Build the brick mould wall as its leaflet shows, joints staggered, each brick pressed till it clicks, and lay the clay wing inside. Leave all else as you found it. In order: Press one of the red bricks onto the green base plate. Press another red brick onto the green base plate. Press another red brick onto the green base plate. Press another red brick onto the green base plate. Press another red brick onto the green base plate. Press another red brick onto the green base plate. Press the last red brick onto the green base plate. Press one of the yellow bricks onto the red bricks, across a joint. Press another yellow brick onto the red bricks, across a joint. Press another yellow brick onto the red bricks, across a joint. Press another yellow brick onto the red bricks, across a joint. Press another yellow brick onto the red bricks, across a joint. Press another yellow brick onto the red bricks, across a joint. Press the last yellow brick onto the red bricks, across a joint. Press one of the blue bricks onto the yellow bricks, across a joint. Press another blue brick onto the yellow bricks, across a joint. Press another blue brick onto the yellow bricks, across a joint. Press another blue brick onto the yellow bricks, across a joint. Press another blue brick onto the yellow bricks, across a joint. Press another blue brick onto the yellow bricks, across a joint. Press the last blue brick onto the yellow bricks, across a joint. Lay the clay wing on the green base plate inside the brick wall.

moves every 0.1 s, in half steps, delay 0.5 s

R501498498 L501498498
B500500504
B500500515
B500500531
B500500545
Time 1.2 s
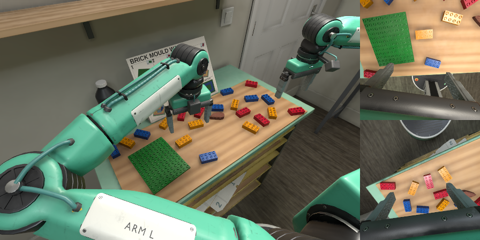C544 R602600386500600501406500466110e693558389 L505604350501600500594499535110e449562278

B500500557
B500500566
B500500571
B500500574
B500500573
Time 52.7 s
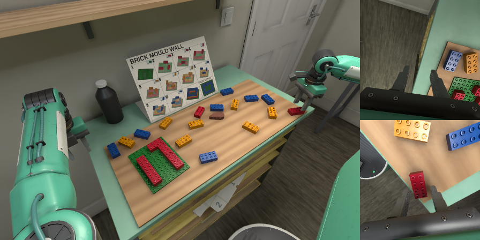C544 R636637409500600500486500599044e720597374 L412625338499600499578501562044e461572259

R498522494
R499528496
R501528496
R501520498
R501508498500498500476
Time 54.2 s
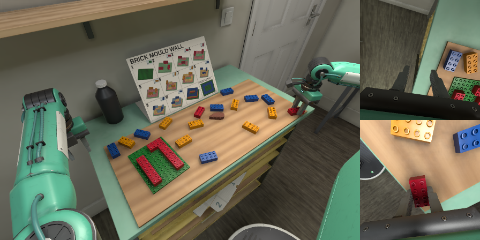C544 R635644408500600500485500599030e721595374 L412625338499600499578501563044e461572259

R403478448500490500500
R400492445500490500500
R399498443498490501500
R398498445499490502500
R398498445501492502500
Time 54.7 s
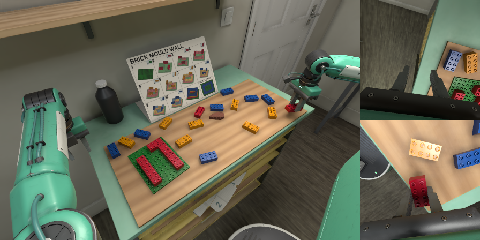C544 R624634403500600500481500598030e715593381 L412625338499600499578501563044e461572259

R400498445501492502500e375454564
R400498445498490501500e366452554
R398498447498490501500
R398498447501490502500
R398498447501490502500
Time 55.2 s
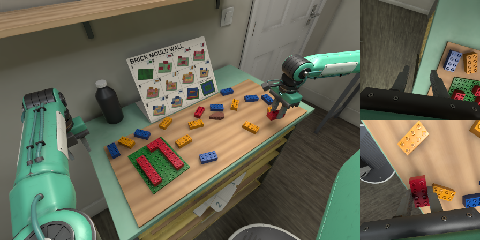C544 R598632390500600500472500596030e692582403 L412625339499600499578501563044e461572259

R400498447501490502500e360476512
R400498447501492502500e366476502
R400500447500492500500e367482493
R398500447500490500500e372492488
R400498447501490502500e378496480
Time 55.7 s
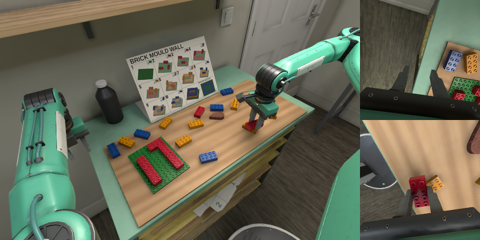C544 R571632376500600500464500593030e657571416 L412625338499600499578501563044e461572259

R400498447501490502500e382498473
R400498447499490502500e388498465
R401498449499490502500
R399498449501490502500
R401498449501492502500
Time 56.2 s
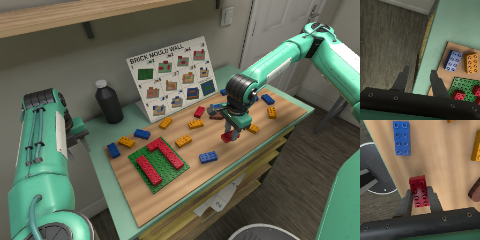C544 R544633362501600500456500590030e621565416 L411625338500600500578501563044e460572259

R401498449501492502500
R401498449501490502500
R401500451501490502500
R406502454501490502500
R426508465501490502500e439512444
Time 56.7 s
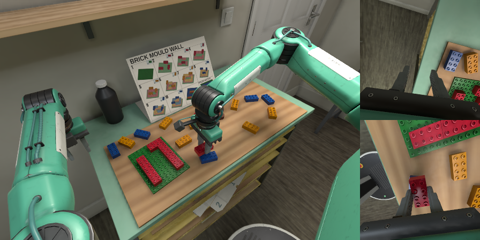C544 R517632348501600500448500585030e592565406 L411625338500600500578501563044e460572259

R447512475501492502500
R472512489
R491508496501498502500
R502502501
R504500501
